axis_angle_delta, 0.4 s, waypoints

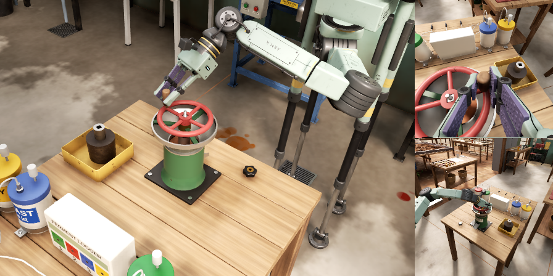R 789 -232 256, 75 -22 -62, -29 -96 -1, 19. Base. Camera 1479 342 902, -63 -41 -66, -58 81 6

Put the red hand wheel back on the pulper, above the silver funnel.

position: 0.0 0.0 0.0; gripper: 4.2
base: 0.0 0.0 0.0
